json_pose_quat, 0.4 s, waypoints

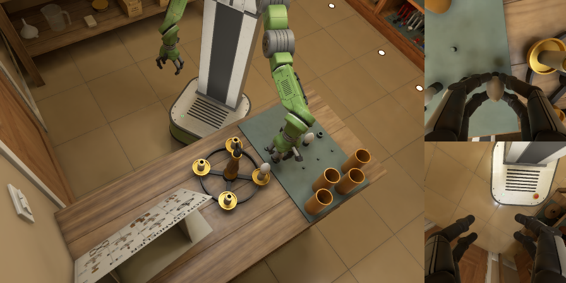R 172 -184 702, 0 0 -100, -8 100 0, 70, tips 18 -43 147, 18 43 147, -18 43 147, -18 -43 147. L 481 486 922, 0 1 -100, 74 -68 -1, 10, tips 19 13 146, 18 -13 146, -18 -14 146, -18 14 147. Base. Camera 1132 437 2029, -45 -16 -88, -46 88 8
{"right": {"position": [0.172, -0.184, 0.702], "rotation": [0.001, -0.041, 0.999, -0.002], "gripper": 0.070, "thumb": [0.018, -0.043, 0.147], "index": [0.018, 0.043, 0.147], "middle": [-0.018, 0.043, 0.147], "ring": [-0.018, -0.043, 0.147]}, "left": {"position": [0.481, 0.486, 0.922], "rotation": [0.003, -0.916, -0.402, 0.000], "gripper": 0.010, "thumb": [0.019, 0.013, 0.146], "index": [0.018, -0.013, 0.146], "middle": [-0.018, -0.014, 0.146], "ring": [-0.018, 0.014, 0.147]}, "base": [0.000, 0.000, 0.000]}

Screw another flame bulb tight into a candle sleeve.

{"left": {"position": [0.482, 0.483, 0.951], "rotation": [0.003, -0.914, -0.406, 0.000], "gripper": 0.000, "thumb": [0.018, 0.006, 0.144], "index": [0.018, -0.004, 0.143], "middle": [-0.018, -0.004, 0.143], "ring": [-0.018, 0.006, 0.143]}}
